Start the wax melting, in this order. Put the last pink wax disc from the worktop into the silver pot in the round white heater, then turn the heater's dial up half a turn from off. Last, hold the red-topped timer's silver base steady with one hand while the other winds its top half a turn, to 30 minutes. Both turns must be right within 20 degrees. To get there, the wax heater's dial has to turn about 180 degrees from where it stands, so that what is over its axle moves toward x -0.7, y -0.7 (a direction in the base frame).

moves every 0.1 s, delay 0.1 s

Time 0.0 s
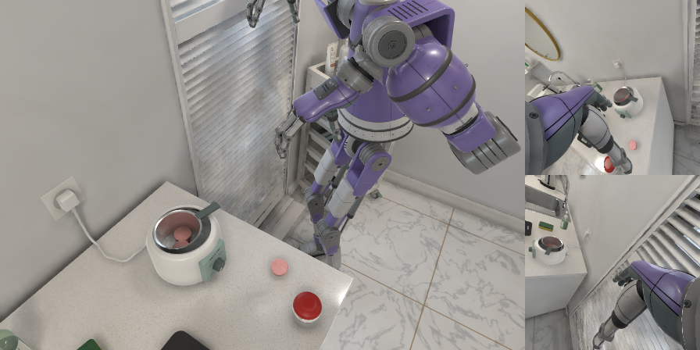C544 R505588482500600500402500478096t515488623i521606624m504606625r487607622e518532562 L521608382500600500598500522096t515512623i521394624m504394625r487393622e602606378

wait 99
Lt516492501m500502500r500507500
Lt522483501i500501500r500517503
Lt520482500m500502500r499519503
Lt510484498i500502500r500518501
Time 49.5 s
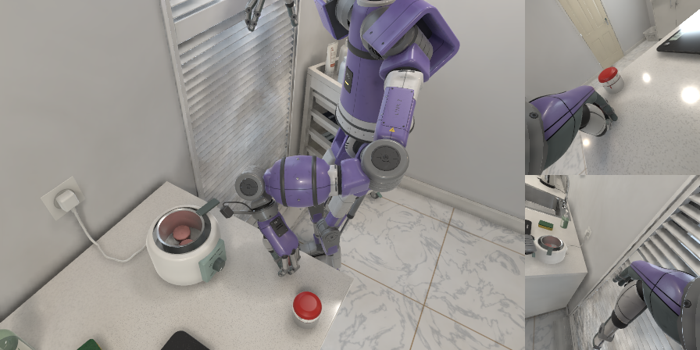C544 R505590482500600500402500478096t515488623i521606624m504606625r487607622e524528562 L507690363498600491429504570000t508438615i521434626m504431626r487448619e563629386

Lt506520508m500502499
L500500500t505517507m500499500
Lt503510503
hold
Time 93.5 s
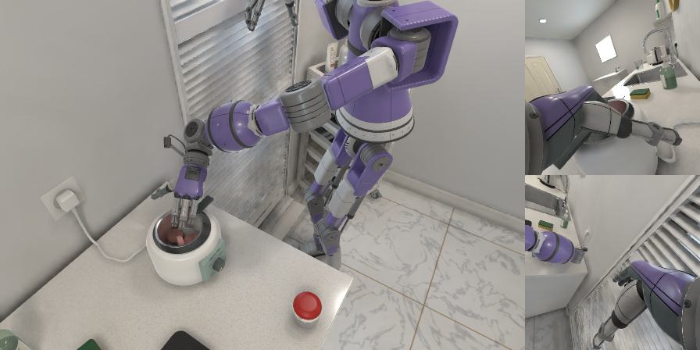C544 R505590482500600500402501478096t515488623i521606624m504606625r487607622e524529562 L447669381476587457488542590067t587514597i521436626m504429625r488442621e521606409

hold
hold
hold
hold
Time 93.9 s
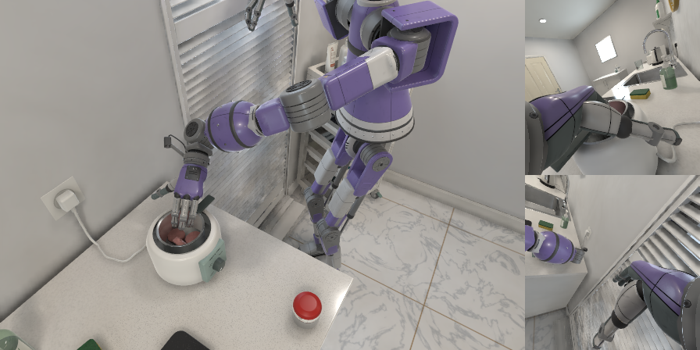C544 R505590482500600500402500478096t515488623i521606624m504606625r487607622e524529562 L447669381476587457488541590067t587514597i521436626m504429625r488442621e521606409

hold
hold
hold
hold
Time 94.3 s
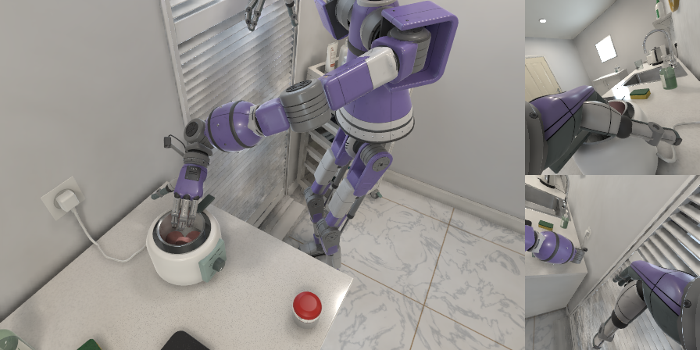C544 R505590482500600500402500478096t515488623i521606624m504606625r487607622e524529562 L447669381476587457488541590067t587514597i521436626m504429625r488442621e521606409

hold
hold
hold
hold
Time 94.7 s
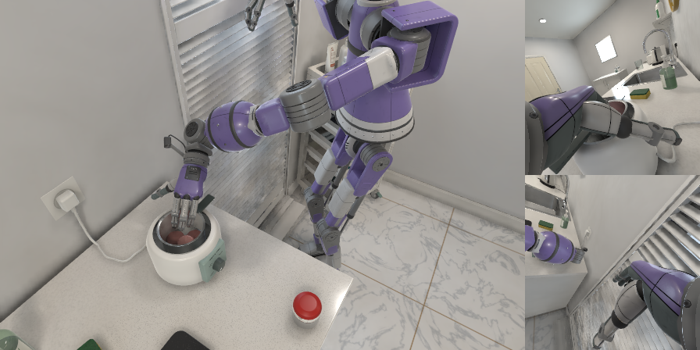C544 R505590482500600500402500478096t515488623i521606624m504606625r487607622e524529562 L447669381476587457488541590067t587514597i521436626m504429625r488442621e521606409

L496488500499504497500
L492478497497508494500
L494476484496510493500e505481489
L499486473497510493500e510485485
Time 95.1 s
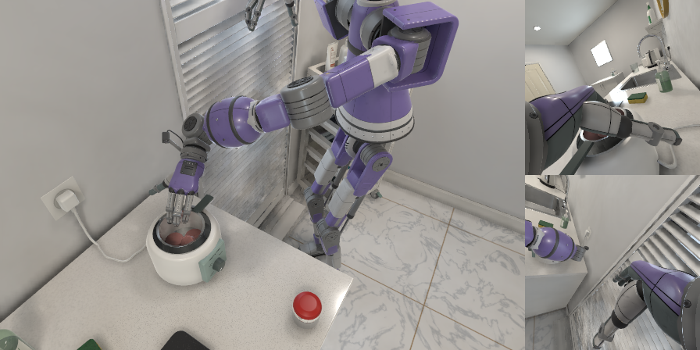C544 R505590482500600500402500478096t515488623i521606624m504606625r487607622e524529562 L445662379478587456499545589067t587514597i521436626m504429625r488442621e522601407

L502503473502509493500
L502518484507507493500
L503519506509505493500
L503508525508504495500
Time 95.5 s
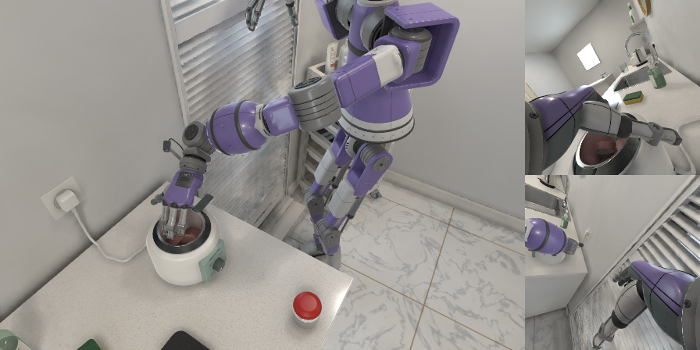C544 R505590482501600500402501478096t515488623i521606624m504606625r487607622e524529562 L446667373483592464513538592067t587514597i521436626m504429625r488442621e525601403

L507498529504502500500
L511497523500498504500
L506499513498496507500
L498501507497496507500
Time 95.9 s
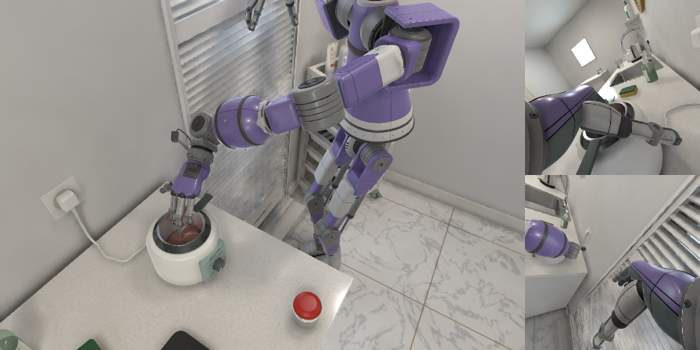C544 R505590482500600500402500478096t515488623i521606624m504606625r487607622e524529562 L449666383480592466510537592067t587514597i521436626m504429625r488442621e526600401

L495502503498497505500e494502507
hold
hold
hold
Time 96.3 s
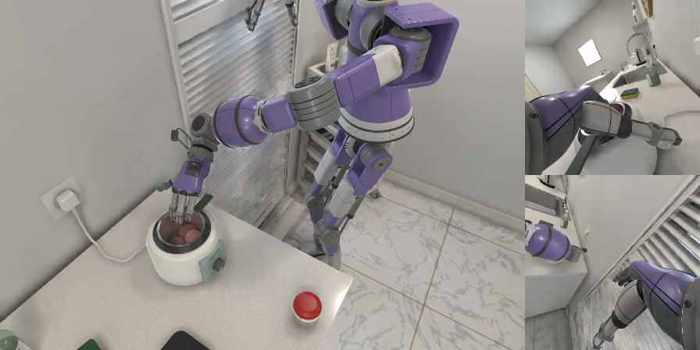C544 R505590482500600500402500478096t515488623i521606624m504606625r487607622e524529562 L447666383476590464506539592067t587514597i521436626m504429625r488442621e525600403

hold
hold
hold
hold
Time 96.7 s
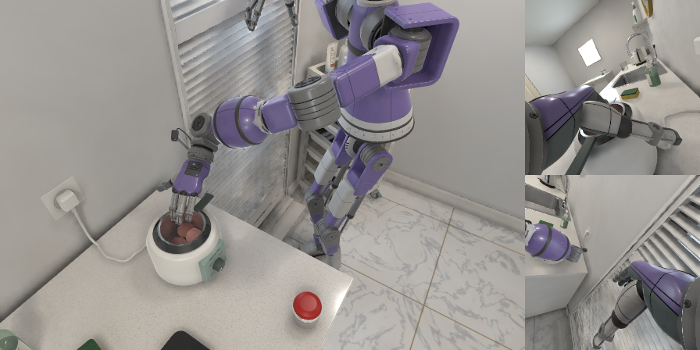C544 R505590482500600500402500478096t515488623i521606624m504606625r487607622e524529562 L447666383476590464506539592067t587514597i521436626m504429625r488442621e525600403

hold
hold
hold
hold
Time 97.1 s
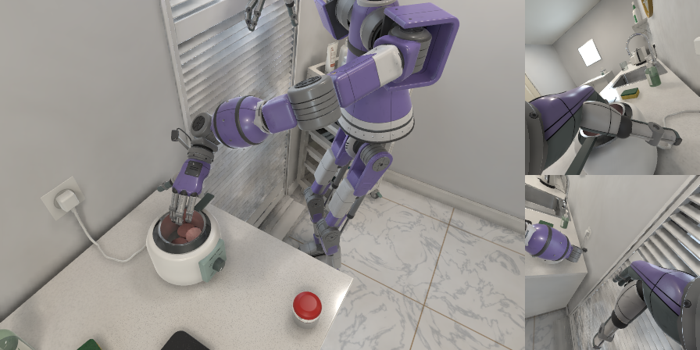C544 R505590482500600500402500478096t515488623i521606624m504606625r487607622e524529562 L447666383476590464506539592067t587514597i521436626m504429625r488442621e525600403

hold
hold
hold
hold
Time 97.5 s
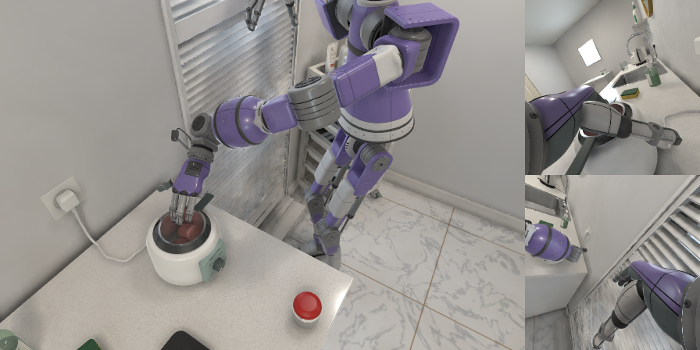C544 R505590482500600500402500478096t515488623i521606624m504606625r487607622e524529562 L447666383476590464506539592067t587514597i521436626m504429625r488442621e525600403

L501488497503502500500
L503476492508505500500
L513467480515510500500
L526470469521515500500
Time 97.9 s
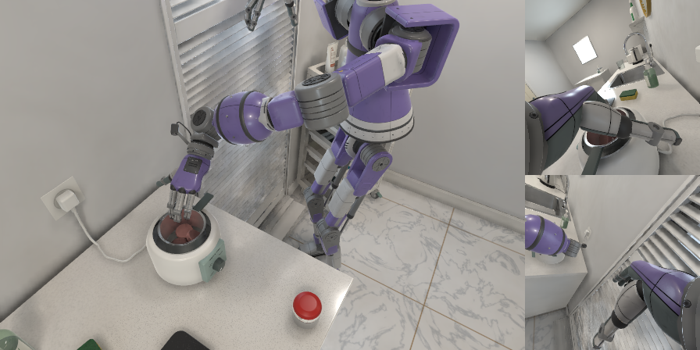C544 R504590482501600500402501478096t515488623i521606624m504606625r487607622e524529562 L449659380475594475513529595067t587514597i521436626m504429625r488442621e532594395

L535477460525517500500e572482452
L538485458525517500500e570491463
L531491466521514500500e554497477
L522494476515510501500
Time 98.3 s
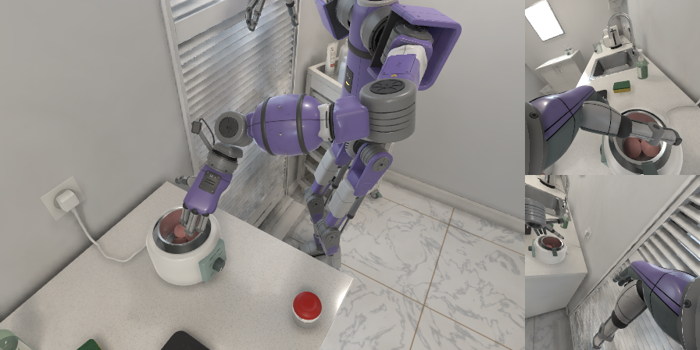C544 R505590482500600500402501478096t515488623i521606624m504606625r487607622e524529562 L463652366473595513535497594067t587514597i521436626m504429625r488442621e559590379

L511496487
L504500495502502500500
hold
hold
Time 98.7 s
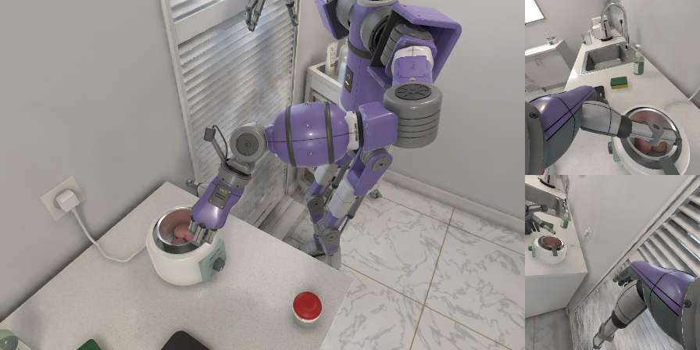C544 R505590482500600500402501478096t515488623i521606624m504606625r487607622e524528562 L466650363473594521540491591067t587514597i521436626m504429625r488442621e564590378

hold
hold
hold
Lt496501504i500496501m500502499
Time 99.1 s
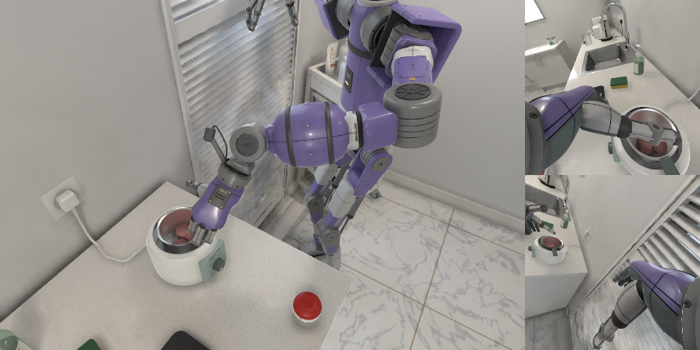C544 R505590482500600500402500478096t515488623i521606624m504606625r487607622e524528562 L466650363473594521539491591067t587514597i521436626m504429625r488442621e564590378

Lt484502511i499483502m500515490r501508495
Lt458501521i496471501m501527471r502519477
Lt442498521i496469498m502523459r502519458
Lt448496514i496475496m502512463r501508456
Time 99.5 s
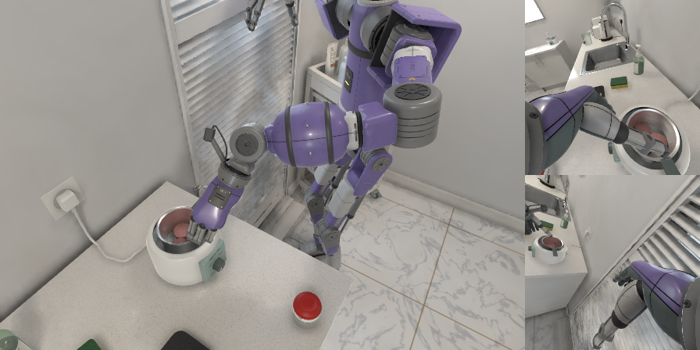C544 R505590482500600500402500478096t515488623i521606624m504606625r487607622e524528562 L466650363473594521539491592070t547516618i518409627m505455597r490461597e563590378

Lm501501480r500499470
Lt487497501i498494498m500500491
Lr500499495
Lt498500500
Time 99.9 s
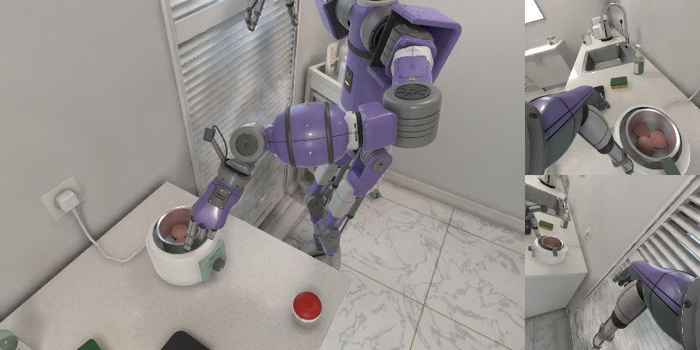C544 R505590482500600500402500478096t515488623i521606624m504606625r487607622e524528562 L466650363473594521539491592070t516512623i515397625m506456575r490460567e563590378

hold
Li500497499
hold
hold
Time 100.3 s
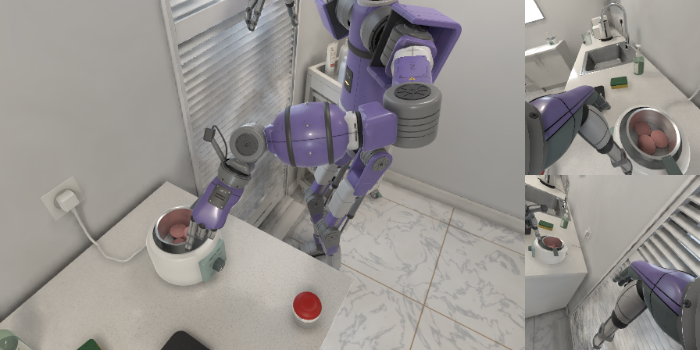C544 R505590482500600500402500478096t515488623i521606624m504606625r487607622e524528562 L466650363473594521539491592071t515512623i515396624m506456575r490460566e563590378

hold
hold
hold
hold
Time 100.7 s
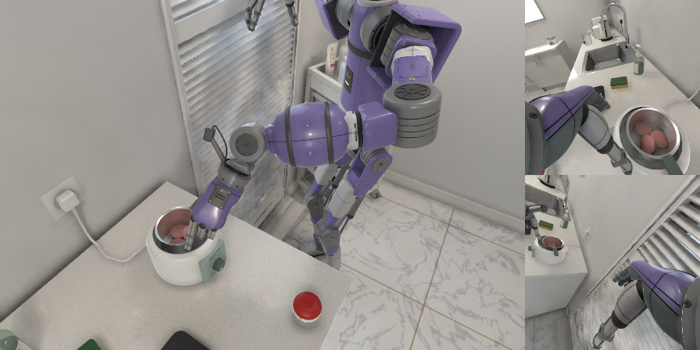C544 R505590482500600500402500478096t515488623i521606624m504606625r487607622e524528562 L466650363473594521539491592071t515512623i515396624m506456575r490460566e563590378

hold
hold
hold
hold
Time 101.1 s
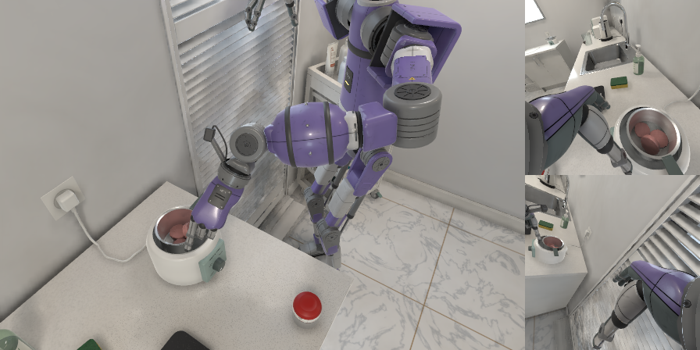C544 R505590482500600500402500478096t515488623i521606624m504606625r487607622e524528562 L466650363473594521539491592071t515512623i515396624m506456575r490460566e563590378

L507502493502503499500t500496501i500504501
L514506486504505499500t500491501i500509501
L519515480507508499500t500489501i500512501
L520525479508510499500t500487500i500509499
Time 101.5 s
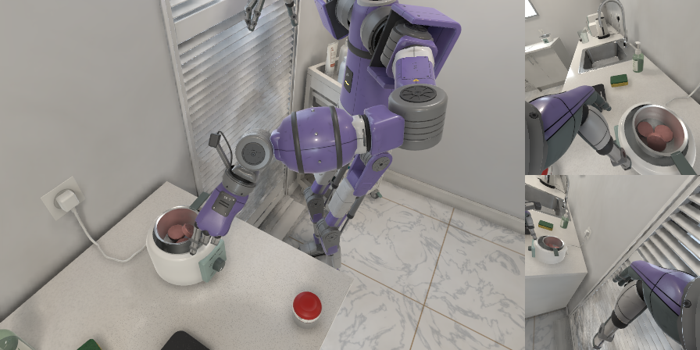C544 R505590482500600500402500478096t515488623i521606624m504606625r487607622e524528562 L470653359476593527545486588058t515504624i515406626m506456575r490460566e567591377

L514535485506508499500t500487500i500510499
L505540493503505499500t500493500i500505500m500500499
L500535500502503499500t501478499i501521499m501500497r500499498
L500525500501502500500t500495500i500506500m500500499r500500499
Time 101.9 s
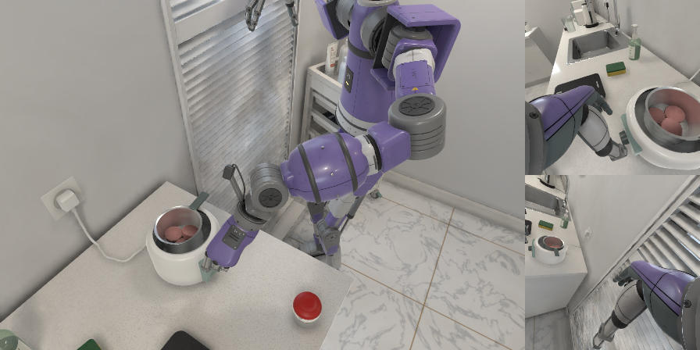C544 R505590482500600500402500478096t515488623i521606624m504606625r487607622e524528562 L474668355480592535552479583037t515490624i515418625m506456574r490460566e567597377

L500513500t500501500i500498500m500500501r500500501
L500504500500500500500t499508500r500500501
hold
hold
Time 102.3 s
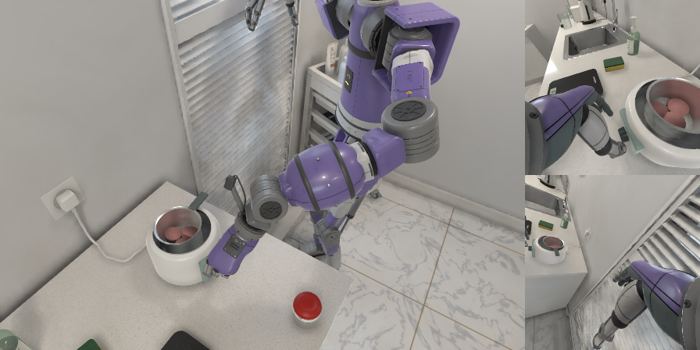C544 R505590482500600500402500478096t515488623i521606624m504606625r487607622e524528562 L474671355480591536553479582039t515490624i515416625m506456574r490460566e566598377

hold
hold
hold
hold
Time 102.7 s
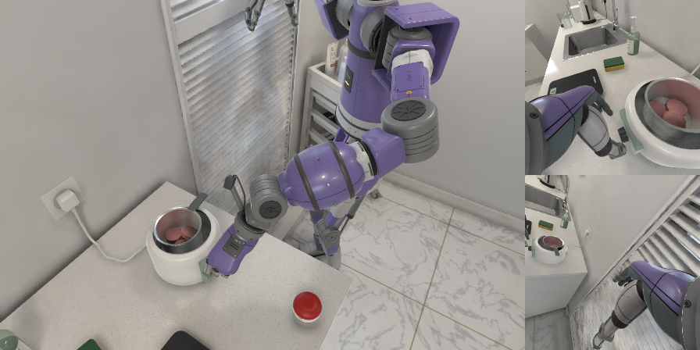C544 R505590482500600500402500478096t515488623i521606624m504606625r487607622e524528562 L474671355480591536553479582039t515490624i515416625m506456575r490460566e566598377

hold
hold
hold
hold
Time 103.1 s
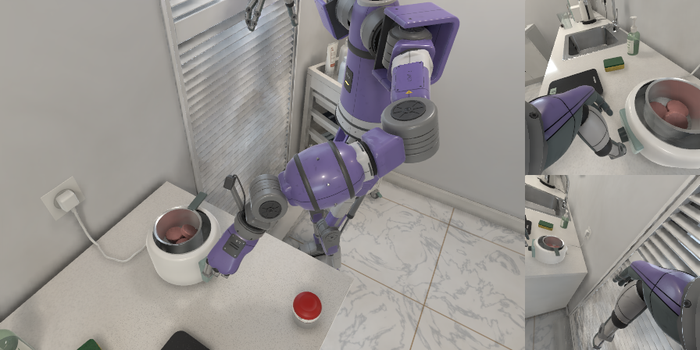C544 R505590482500600500402500478096t515488623i521606624m504606625r487607622e524528562 L474671355480591536553479582039t515490624i515416625m506456575r490460566e566598377

hold
hold
L499507502t501494500i500504500
L499513504i500505500
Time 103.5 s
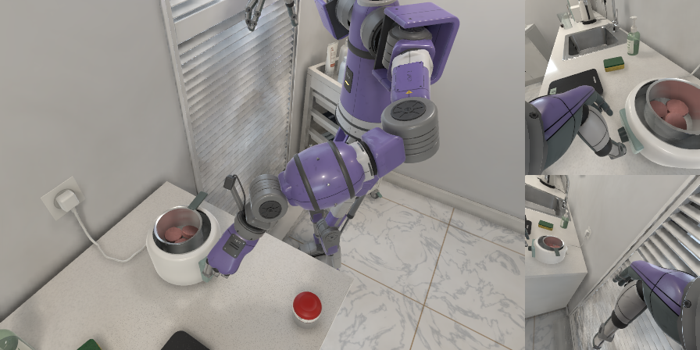C544 R505590482500600500402500478096t515488623i521606624m504606625r487607622e524528562 L474672355480591536553479582038t515489624i515417625m506456574r490460566e565598377

L498519505t500494500i500505500e493503502
L498521506t500496500i500505500e491504502
L498520506t500497500i500505500
L499515504t500497500i500505500
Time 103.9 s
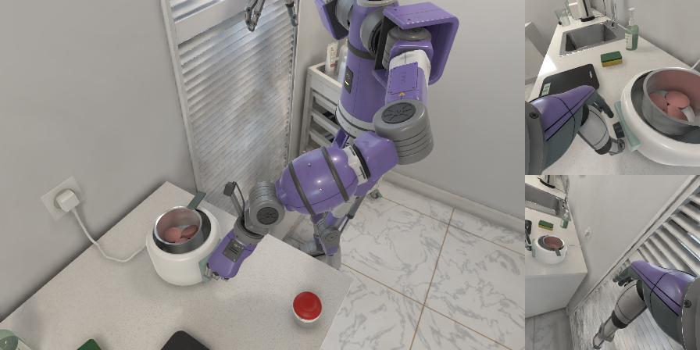C544 R505590482500600500402500478096t515488623i521606624m504606625r487607622e524529562 L473680358481591536553479582028t515483624i515423625m506456575r490460566e562600378

L499508502t500497500i500505500
Lt500496500i500505500
Lt500496500i500505500
Lt500496500i500505500
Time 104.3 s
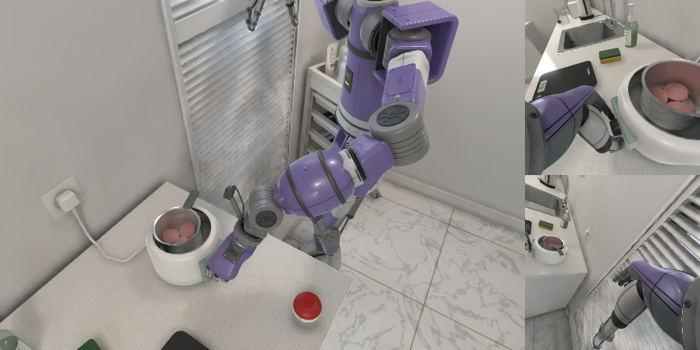C544 R505590482500600500402500478096t515488623i521606624m504606625r487607622e524529562 L473682358480591536553479582021t515479624i516429626m506456574r490460566e562601379

Lt500496500i500505500
Lt500496500i500505500
Lt499496500i499500500
Lt499496500
